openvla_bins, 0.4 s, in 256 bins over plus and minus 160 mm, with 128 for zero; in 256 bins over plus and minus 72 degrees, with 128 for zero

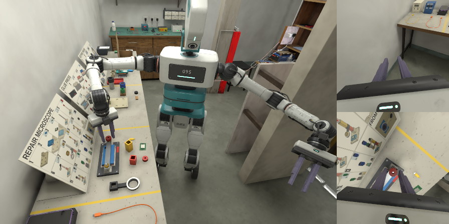R -320 137 923, -5 80 60, 77 -35 53, 42. L 501 286 672, -54 83 -15, -77 -41 48, 35. Base. Camera 1596, 5 -79 -60

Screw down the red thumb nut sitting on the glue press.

128 128 128 132 62 78 84 128 128 128 128 128 128 69 128 128 128
